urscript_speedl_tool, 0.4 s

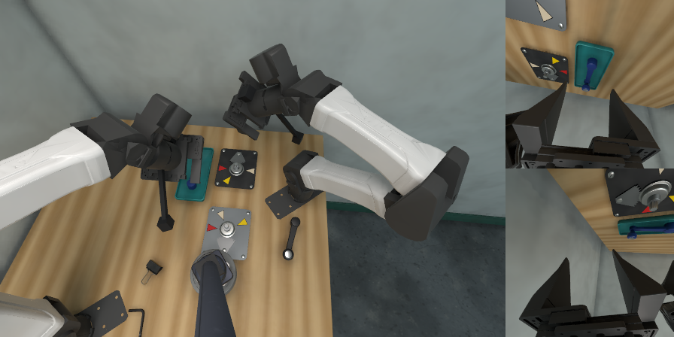R -15 500 432, -62 66 43, -34 27 -90, 75. L -170 526 269, 6 89 45, -100 2 10, 75. Camera 628, 0 87 49, 100 0 0

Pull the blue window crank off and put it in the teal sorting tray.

halt
